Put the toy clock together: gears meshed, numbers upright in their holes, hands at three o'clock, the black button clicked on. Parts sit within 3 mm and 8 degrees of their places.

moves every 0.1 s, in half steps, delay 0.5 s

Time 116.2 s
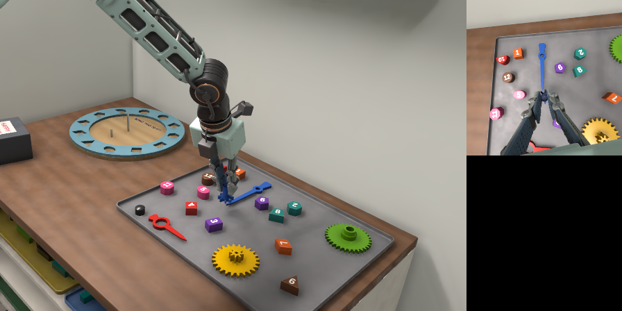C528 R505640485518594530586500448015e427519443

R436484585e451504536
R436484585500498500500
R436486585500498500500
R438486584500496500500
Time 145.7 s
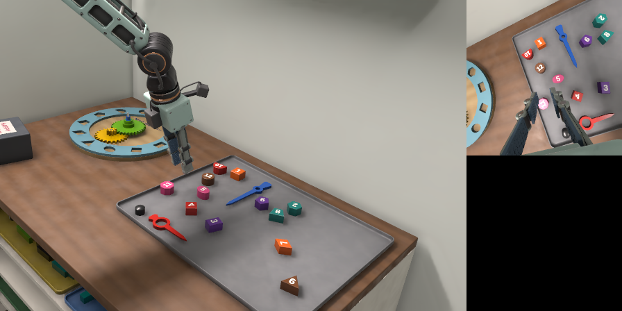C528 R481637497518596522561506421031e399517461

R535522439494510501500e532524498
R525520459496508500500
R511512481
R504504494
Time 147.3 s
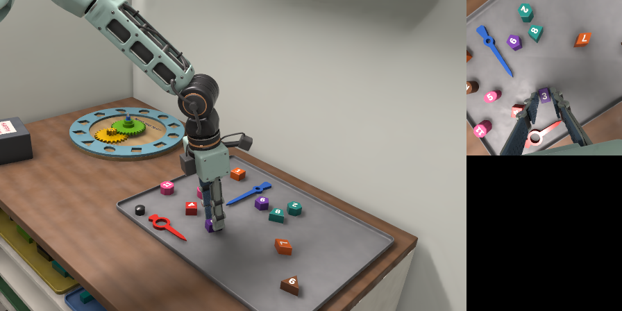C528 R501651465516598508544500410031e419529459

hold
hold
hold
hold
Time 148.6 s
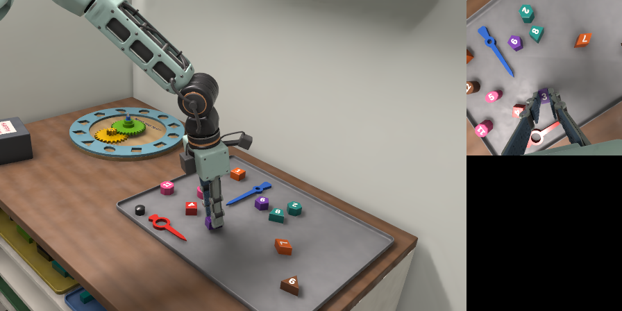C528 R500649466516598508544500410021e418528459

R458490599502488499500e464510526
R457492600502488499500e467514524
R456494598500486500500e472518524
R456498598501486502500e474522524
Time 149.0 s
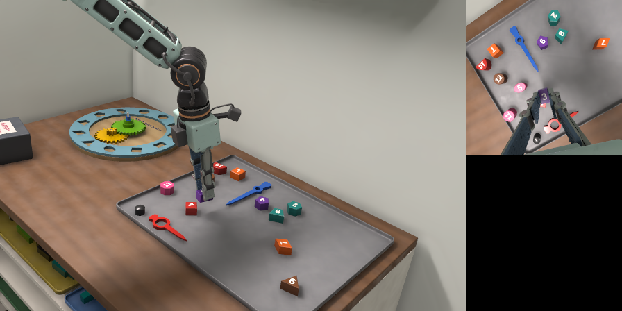C528 R492640484515599509552500414021e408525464

R457498602503486501500
R457502600502486499500
R458502597502488499500
R457504600502488499500
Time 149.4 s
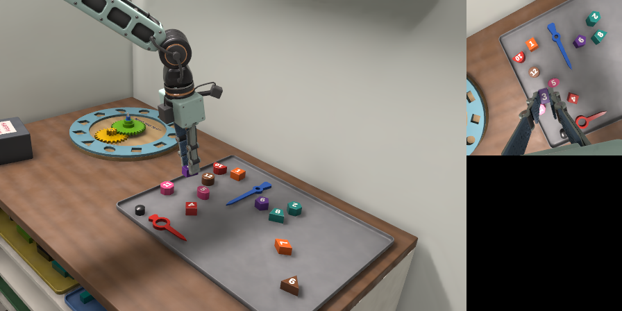C528 R482638506514599510560500420021e400529469

R458506599500486500500
R458510595502486499500
R462514584503488501500e499552521
R471516565503492501500
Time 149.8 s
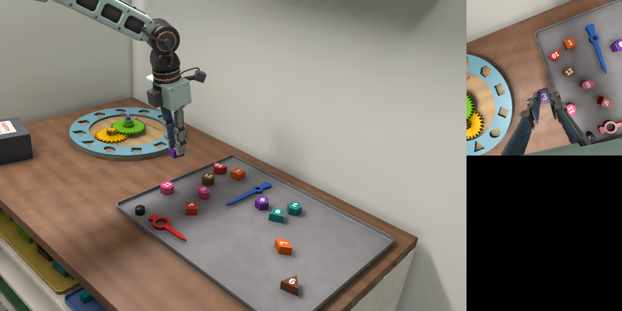C528 R473639525513599512567500426021e396533474

R481518544502494499500
R492510521
hold
hold
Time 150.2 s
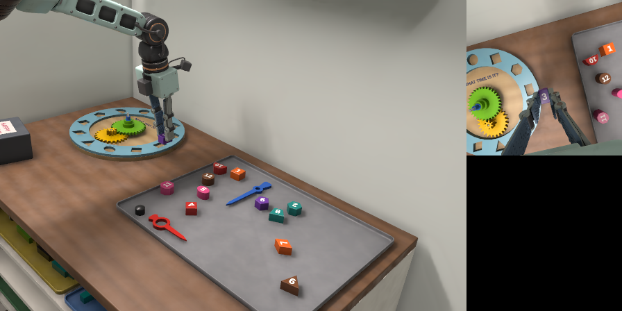C528 R462641548511599513574500433021e395546480

hold
R500514500
R500526500
R501526502
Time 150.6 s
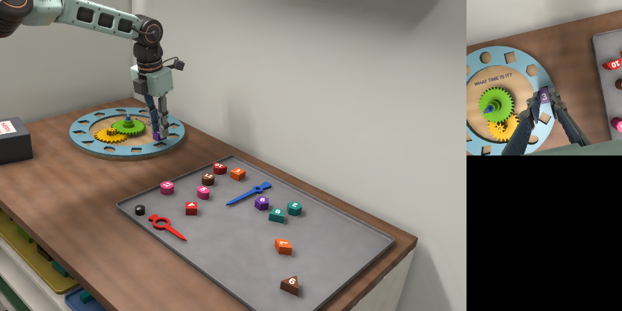C528 R460643554511598514576500435021e395551481

R500518500
R500514500
R500512500
R500508500
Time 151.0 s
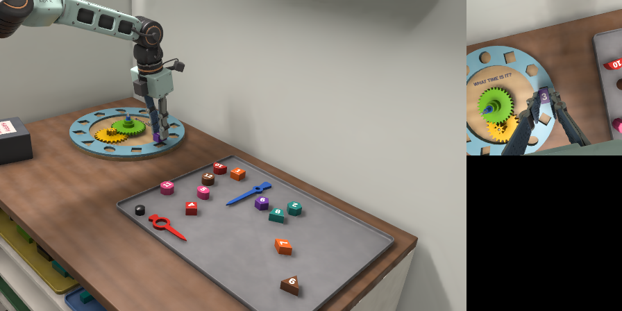C528 R460646554511598514576501435021e396553482

hold
hold
R498500501499500503510
R498500501499500503508
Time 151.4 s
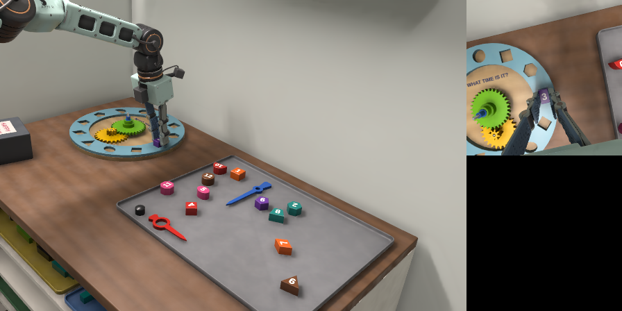C528 R460649554511598514576500435021e396554482

R500500500500500500500
hold
R502490499
R504472498
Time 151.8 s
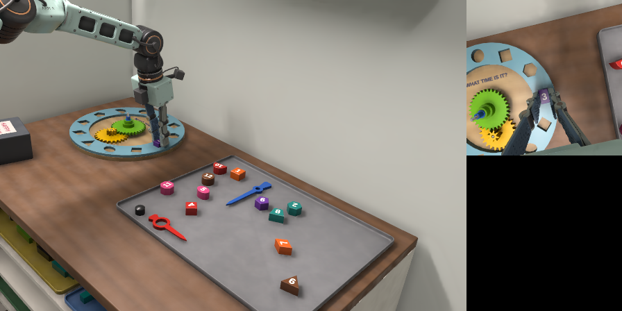C528 R460650554511598514576501435021e396554482

R518462483502498499500
R541466456504496498500
R560476434505496497500
R571484425505496496500e519454475
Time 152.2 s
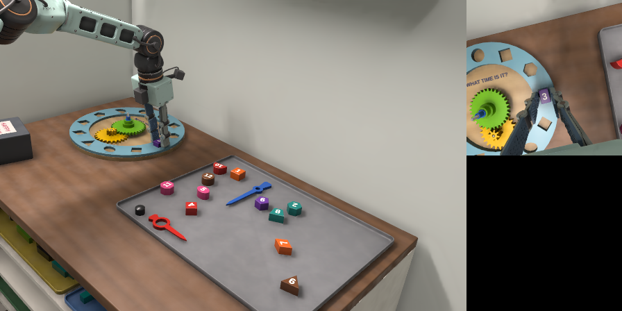C528 R460650554510599514576501435029e396555482

R572490424505496496513e526464475
R573494421505496496500e535466470
R573494421505494497500e540470468
R573496421507494497500
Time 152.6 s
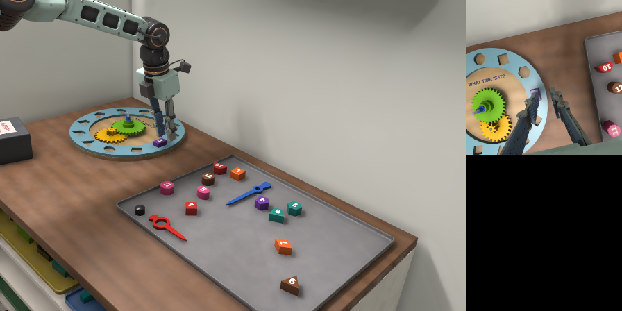C528 R466642548511598516577502437029e397548480

R575500420506496495500
R573500421505496496500
R573500421505496496500
R575500420506496495500e552494460
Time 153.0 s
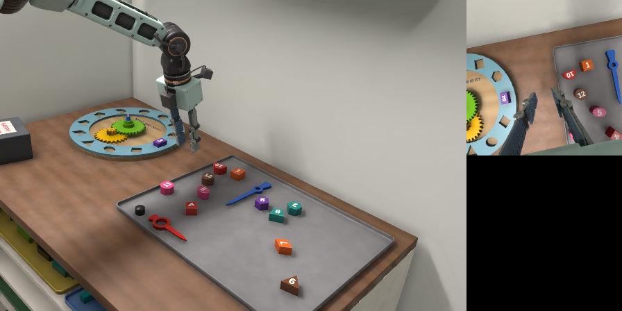C528 R485640529514597522580502440042e406537472

R574502423506494495500e550500461
R573506421505494496500
R575508420505496496500
R573508421506496495500
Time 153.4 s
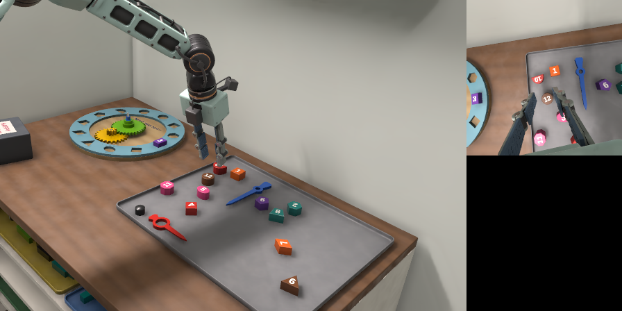C528 R499640514516595526582502443042e414534466

R572508424506496495500
R568510428506496495500
R554514441505496496500
R541518456503498496500e528524476
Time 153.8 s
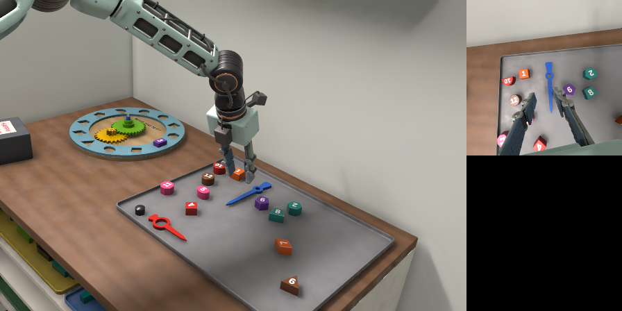C528 R516641496518593531584502446042e427533456

R522514476
R509506491
hold
hold
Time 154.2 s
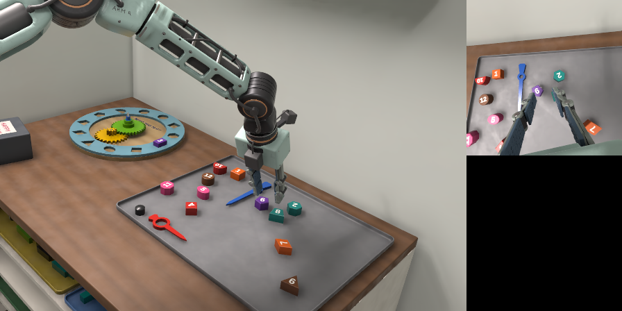C528 R532643480520591536586501449042e439537445

hold
R498510501
R498518501
R500524500
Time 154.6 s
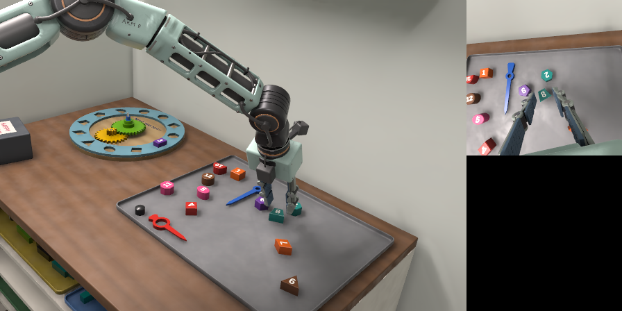C528 R536645476521591537586501450042e444541441

R500524500
R500516500
R500508500
hold
R500502500
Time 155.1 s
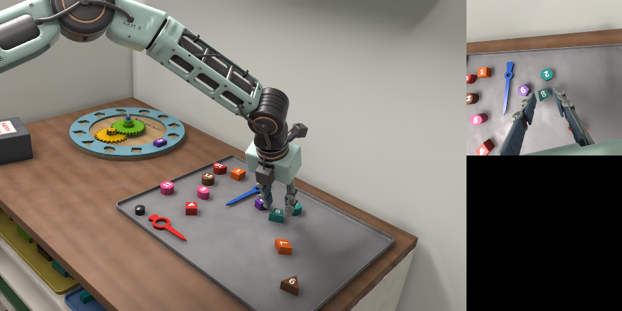C528 R536647476521591536586501449042e444541441

R500500500500500500460
R500500500500500500460
R500500500500500500460
R500500500500500500465
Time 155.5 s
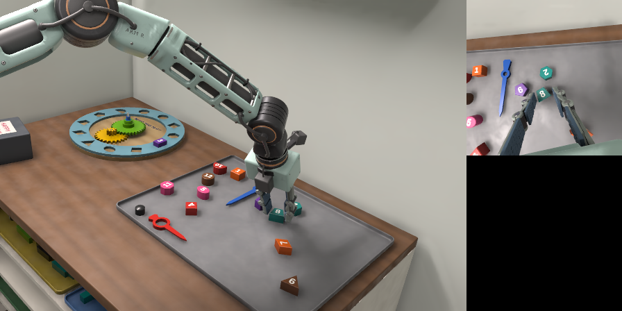C528 R536651476521591536586501449042e445543441

hold
hold
hold
hold
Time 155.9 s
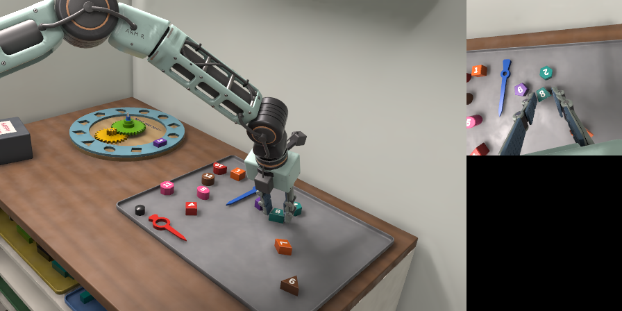C528 R536651476521591536586501449035e445544441

R495480504
R487462510500502500500
R466454527500504500500
R442458545500506500500
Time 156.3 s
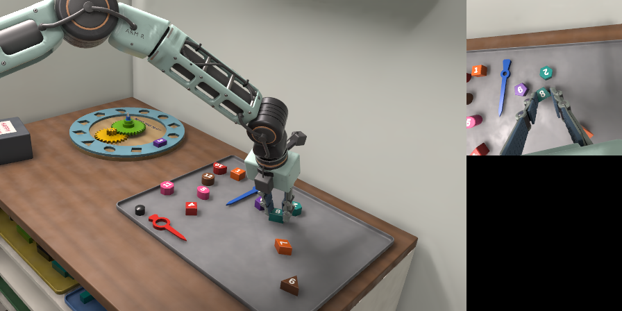C528 R536651476521591536586501449031e445544441

R424464560500506500500e433444541
R415472564498508501500
R414480567498508501500
R413482570500508500500
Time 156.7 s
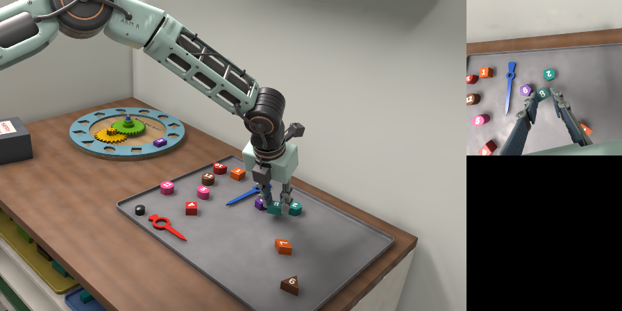C528 R532645478522591537585501448031e441537443

R415486569501508502500
R413490568499508503500
R413492568498506501500e427486537
R413494568500506500500e425490538
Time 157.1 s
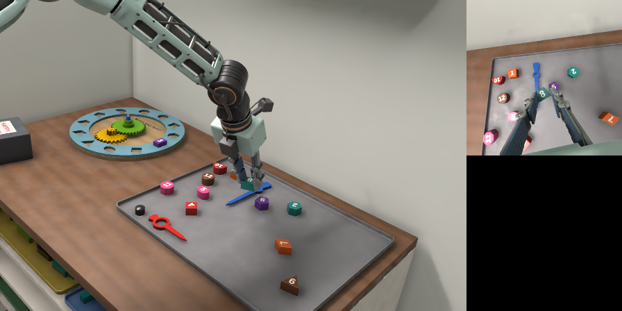C528 R517638490524591535583500444031e430528449

R413494570500508500500e427494532
R415496569500508500500e426498531
R415498569500508500500
R413500568498508501500
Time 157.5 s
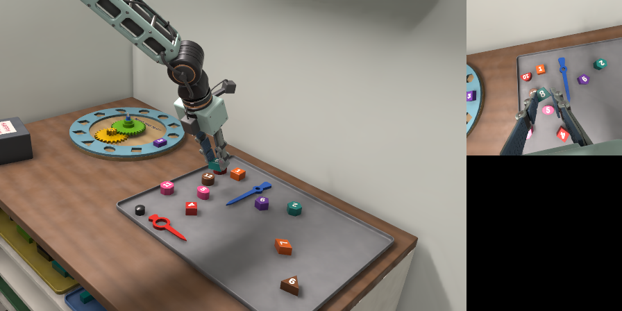C528 R497636505526591533579500439031e414520456

R413498568498508501500
R413498568500508500500
R413502570500508500500e420526527
R415502569500508500500e420534527
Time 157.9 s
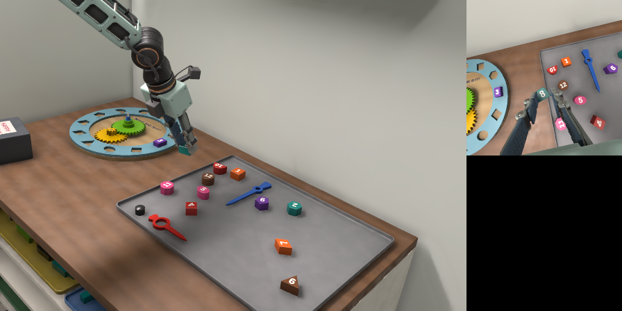C528 R478634520528591532575500434031e398519463

R413504568500508500500e423538523
R413504568502508499500e427540519
R412504570502508499500e433544518
R412506570500506500500e440548517
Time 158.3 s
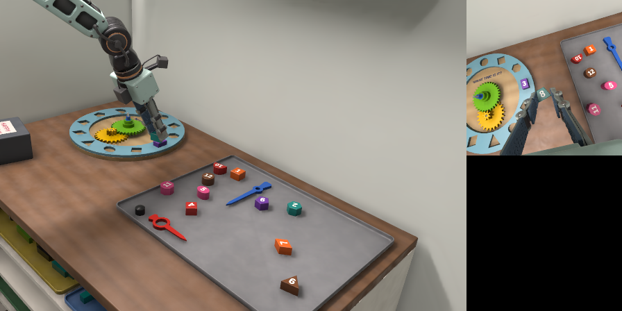C528 R458634535530591530571500429031e380522469

R413508570501506502500e446554517
R413508570501508502500e456554514
R413510570502508499500
R416512566502508499500
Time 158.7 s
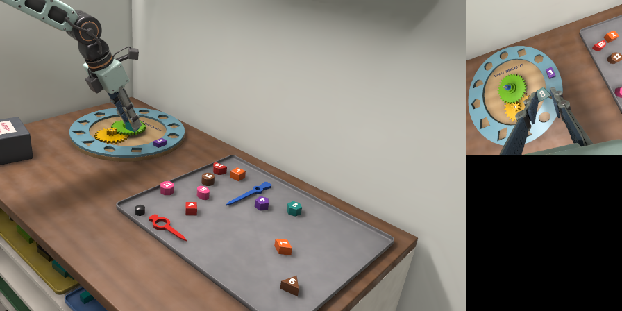C528 R439635550531591528566500425031e363530474

R418516565500508500500
R428520558500506500500
R444524544503504501500
R464522528503502501500
